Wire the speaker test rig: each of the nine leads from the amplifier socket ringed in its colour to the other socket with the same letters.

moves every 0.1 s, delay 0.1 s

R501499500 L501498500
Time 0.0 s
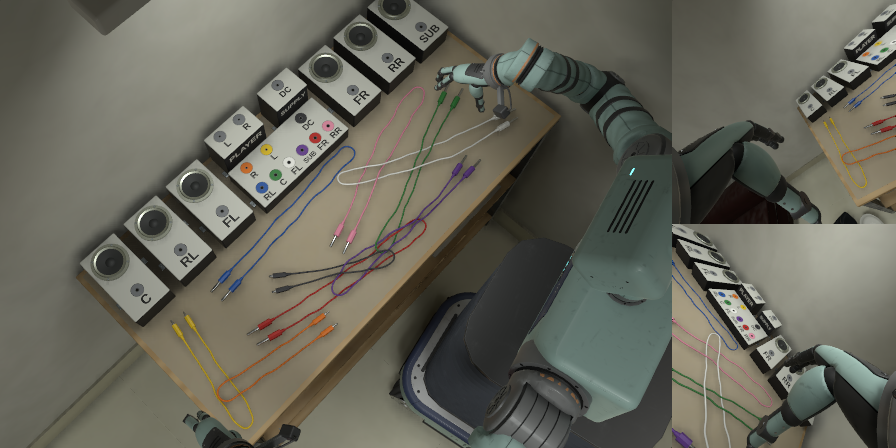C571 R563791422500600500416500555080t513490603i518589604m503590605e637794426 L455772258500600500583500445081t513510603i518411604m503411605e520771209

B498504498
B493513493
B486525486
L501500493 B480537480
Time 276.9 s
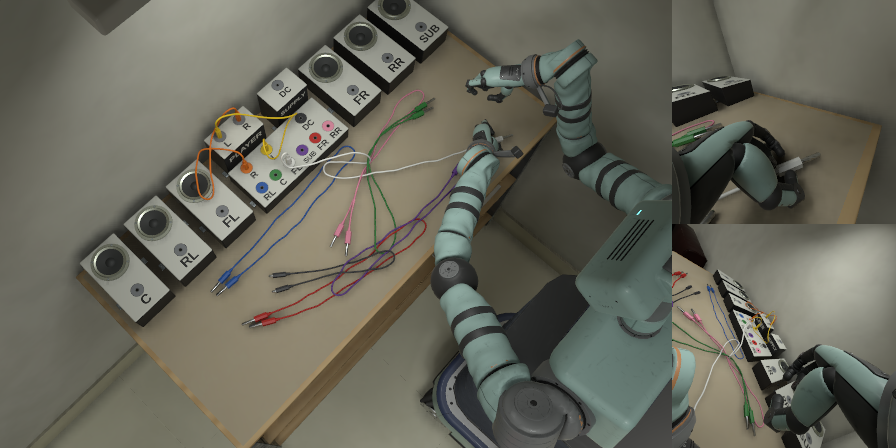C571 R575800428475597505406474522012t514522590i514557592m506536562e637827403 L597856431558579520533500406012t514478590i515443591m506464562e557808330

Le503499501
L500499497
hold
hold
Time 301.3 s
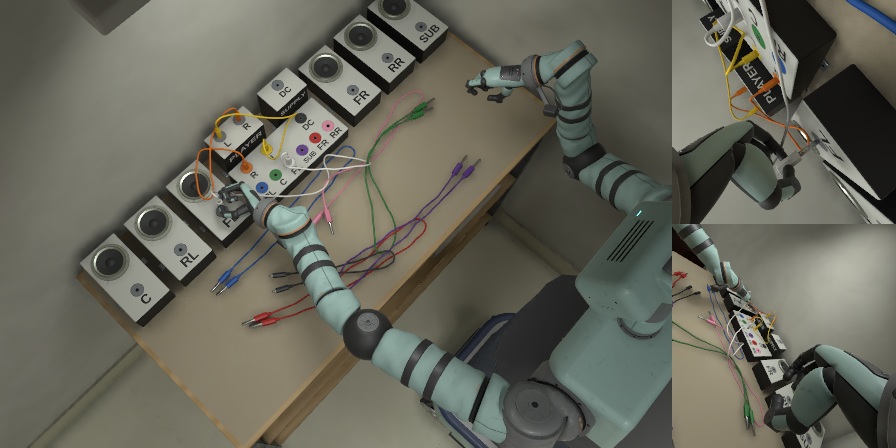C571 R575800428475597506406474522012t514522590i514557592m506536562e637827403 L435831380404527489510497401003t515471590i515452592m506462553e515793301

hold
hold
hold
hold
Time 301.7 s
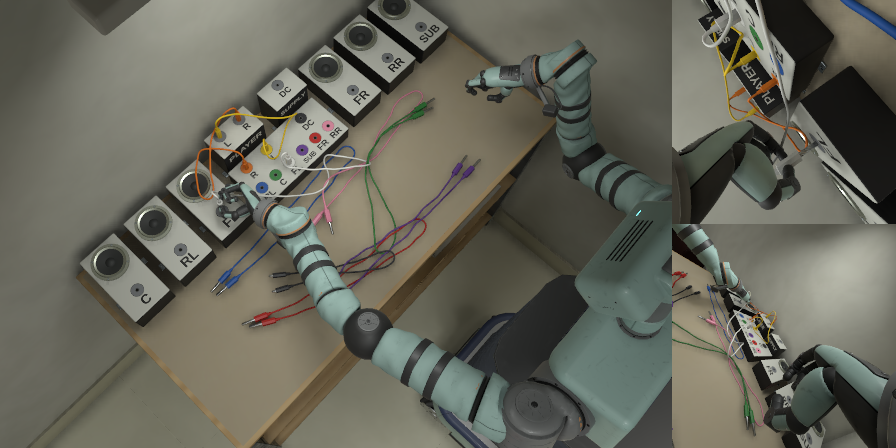C571 R575800428475597505406474522012t514522590i514557592m506536562e637827403 L434832380404527489510497401003t515471590i515452592m506462553e515794302

L503497498
hold
hold
hold
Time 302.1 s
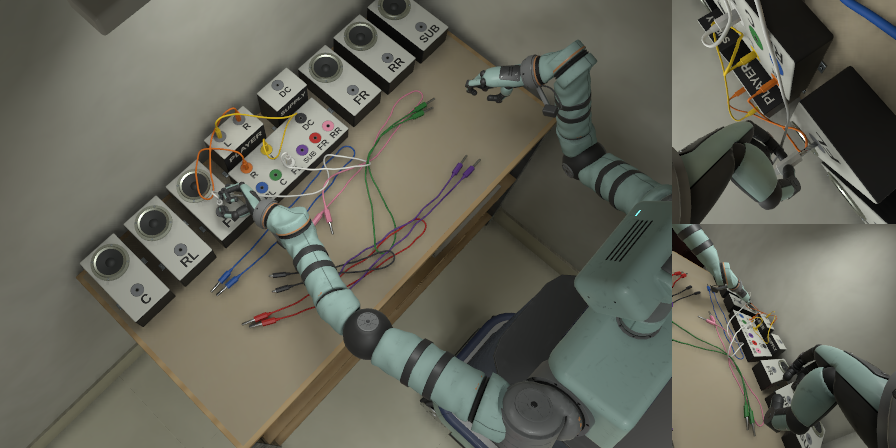C571 R575800428475597505406474522012t514522590i514557592m506536562e637827403 L434832380404527489510497401003t515471590i515452592m506462553e515794301

hold
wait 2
L503500498
L504503498
L503505497
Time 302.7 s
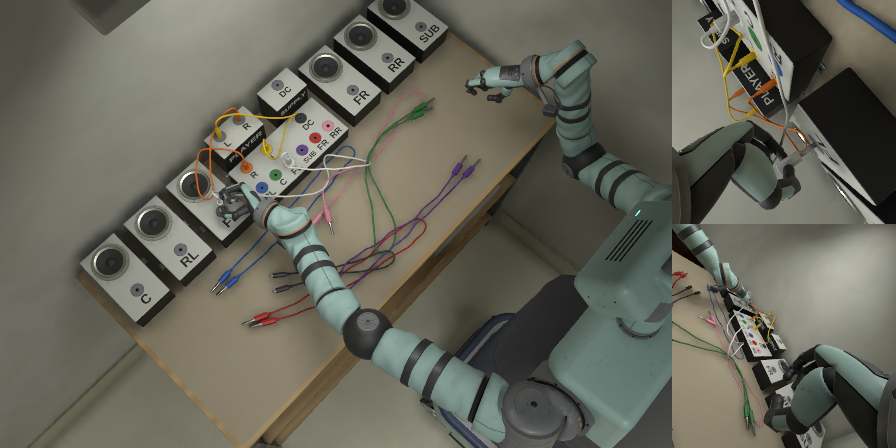C571 R575800428475597505406474522012t514522590i514557592m506536562e637827403 L435832380404527489510497401003t515471590i515452592m506462553e515794302

L502507497
L503508497
L502509498t504478485i506523482
hold
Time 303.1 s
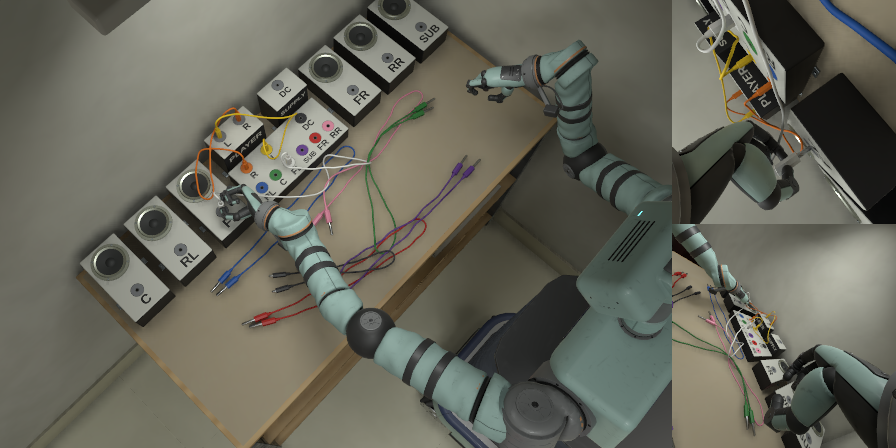C571 R576800428475597506406474522012t514522590i514557592m506536562e637827403 L435834380404526489510497401002t513471590i515451593m506462553e516796302

hold
hold
L503502497
hold
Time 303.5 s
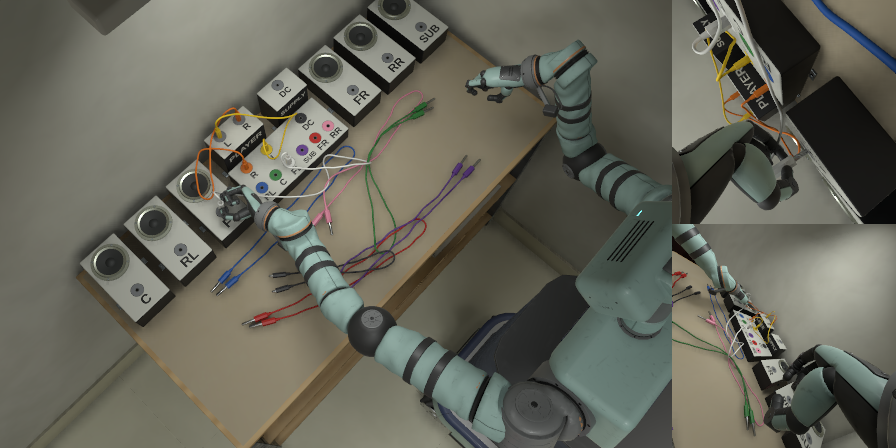C571 R575800428475597505406474522012t514522590i514557592m506536562e637827403 L435835380404527489510497401002t513471590i515451593m506462553e517796303

hold
L503503498
L503505498
L503508498
L503510498
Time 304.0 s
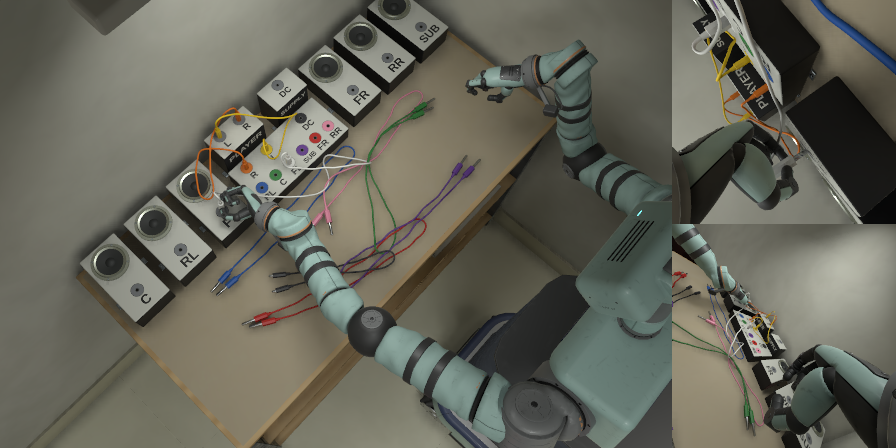C571 R576800428475597505406474522012t514522590i514557592m506536562e637827403 L435835380404527489510497401002t513471590i515451593m506462553e517797303

hold
hold
hold
hold
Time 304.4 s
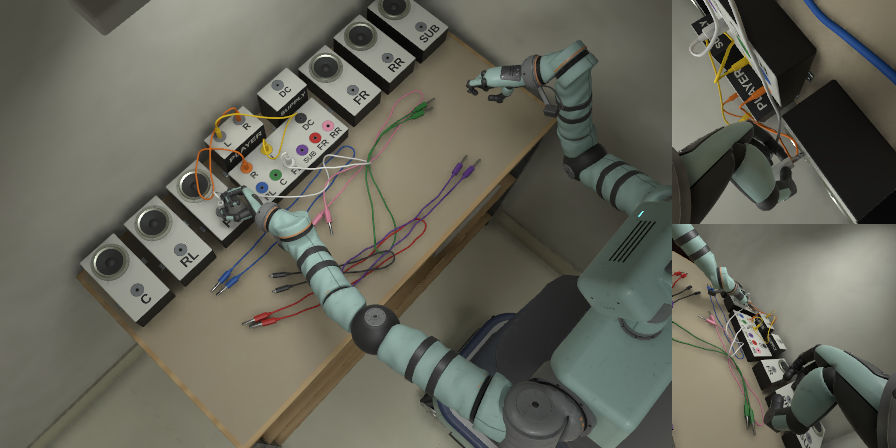C571 R576800428475597505406474522012t514522590i514557592m506536562e637827403 L435837380404527489510497401002t511471590i515451593m506462553e518798304

hold
hold
hold
hold
